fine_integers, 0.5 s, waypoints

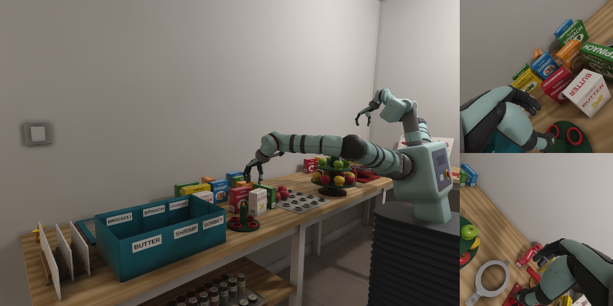R 454 -298 413, 0 0 -100, 100 0 0, 51, tips 12 7 104, 18 71 105, 4 71 105. L 493 639 187, 0 -2 -100, -99 -16 1, 42, tips 13 -12 104, 18 -67 105, 4 -67 106. Base. Camera -306 1463 479, 75 -64 -15, -65 -76 1
45439,-29793,41330,22145,22236,9,5134,1240,716,10433,1796,7126,10530,353,7094,10496,49310,63874,18690,23820,-20268,134,4239,1274,-1188,10422,1806,-6673,10540,374,-6700,10556,0,0,0

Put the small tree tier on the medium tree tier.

45457,-29805,41318,22151,22241,7,5238,1249,644,10432,1792,7145,10530,280,7095,10490,49802,69490,13101,24936,-19095,10,4367,1278,-1250,10435,1804,-6692,10542,372,-6718,10560,-3,-6,-5
